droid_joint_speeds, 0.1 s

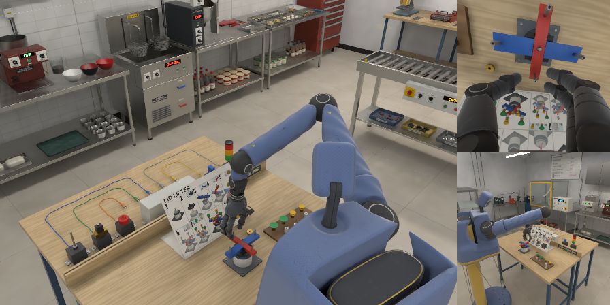R joints 111 26 -110 126 -68 7 82, 586 -28 153, 2 5 -100, -30 95 4, 45, tips 0 -35 177, 15 33 179, -15 32 178. Torso joints 728. Base. Camera -509 672 1372, 72 -44 -53, -53 -85 -1

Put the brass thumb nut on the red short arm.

[0.21, 0.26, -0.06, 0.42, 0.05, -0.64, -0.85, 0.68, 0.000, 0.009, 0.001, 0.000, 0.000, 0.000, 0.000, 0.000, 0.000, 0.000, 0.000, 0.000, 0.00]
